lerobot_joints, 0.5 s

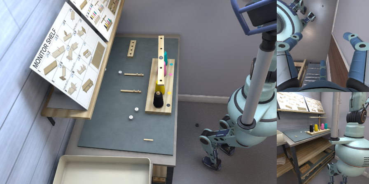R joints 65 -10 114 7 74 12, 150 -288 1188, -1 0 -100, 19 -98 -1, 119, tips 0 -68 147, 59 34 147, -59 34 147. Torso joints 283. Base. Camera -195 977 2053, 47 -39 -79, -71 -70 -8
{"j1.pos": 65.1, "j2.pos": -9.8, "j3.pos": 113.6, "j4.pos": 6.8, "j5.pos": 73.6, "j6.pos": 11.9, "grip.pos": 84, "thumb_x.pos": 0.0, "thumb_y.pos": -67.6, "thumb_z.pos": 146.6, "index_x.pos": 58.6, "index_y.pos": 33.6, "index_z.pos": 146.6, "middle_x.pos": -58.8, "middle_y.pos": 33.6, "middle_z.pos": 146.7, "t1.pos": 282.9, "forward.pos": 0.0, "left.pos": 0.0, "turn_left.pos": 0.0}

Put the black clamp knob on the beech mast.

{"j1.pos": 64.8, "j2.pos": -9.9, "j3.pos": 113.6, "j4.pos": 6.6, "j5.pos": 73.5, "j6.pos": 12.2, "grip.pos": 84, "thumb_x.pos": 0.0, "thumb_y.pos": -67.8, "thumb_z.pos": 146.5, "index_x.pos": 58.9, "index_y.pos": 33.7, "index_z.pos": 146.6, "middle_x.pos": -59.2, "middle_y.pos": 33.7, "middle_z.pos": 146.7, "t1.pos": 283.0, "forward.pos": -28.2, "left.pos": -34.9, "turn_left.pos": -11.8}
